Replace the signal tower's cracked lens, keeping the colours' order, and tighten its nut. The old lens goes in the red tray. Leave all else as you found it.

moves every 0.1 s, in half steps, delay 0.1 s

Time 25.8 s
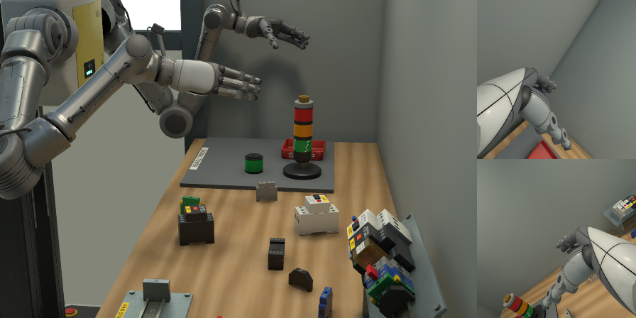C519 R498584634564536568574497433104t509490633i525612635m507613635r489613631e390608565 L538583767561540432426500433104t509510633i525388635m507387635r489387631e452643775

B499508500
B499508501
B499507501
B499506500
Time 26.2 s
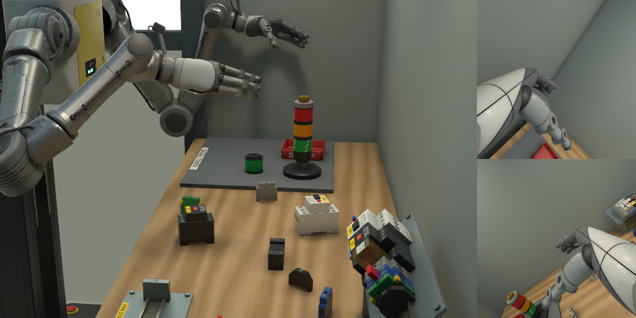C519 R498584638564536568574497433104t509490633i525612635m507613635r489613631e390608569 L538583771561540432426500433104t509510633i525388635m507387635r489387631e452643779

B499505500
B499504500
B500503500
hold
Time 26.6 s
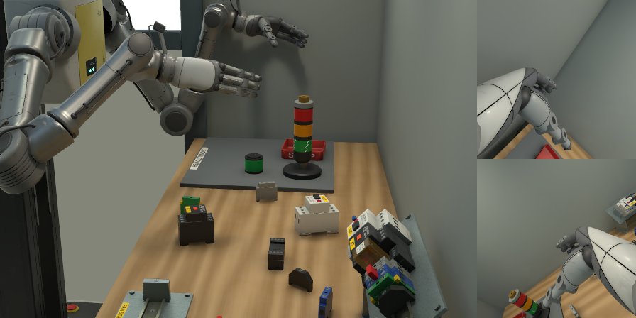C519 R498584640564536568574497433104t509490633i525612635m507613635r489613631e390608571 L538583773561540432426500433104t509510633i525388635m507387635r489387631e452643781

hold
hold
hold
hold
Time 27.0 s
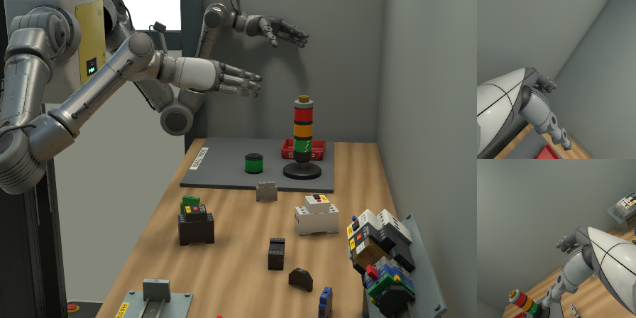C519 R498584640564536568574497433104t509490633i525612635m507613635r489613631e391608572 L538583773561540432426500433104t509510633i525388635m507387635r489387631e452643782

hold
hold
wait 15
B500497502
B499487509
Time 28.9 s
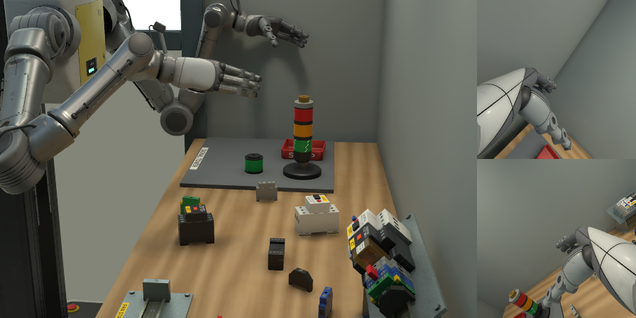C519 R498584640564536568574497433104t509490633i525612635m507613635r489613631e390608572 L538583773561540432426500433104t509510633i525388635m507387635r489387631e452643782

B498472519
B498459527
B497450533
R493494507 L495498507500500500500 B501506496
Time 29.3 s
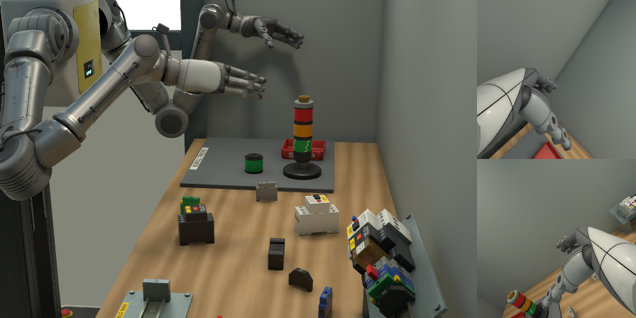C519 R500584637561536571576497436104t509490633i525612635m507613635r489613631e395608564 L535583771564540434428499430104t509510633i525388635m506387635r489387631e448643777

B501510495
B500510495
hold
hold
